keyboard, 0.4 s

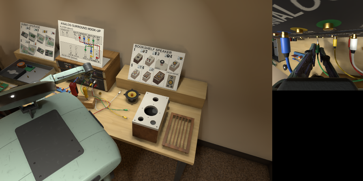R -438 1004 1193, -36 83 42, 81 50 -30, 11. Base. Camera 1921, 0 68 73, 100 -1 0

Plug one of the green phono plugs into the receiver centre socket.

> d4 w11 x11
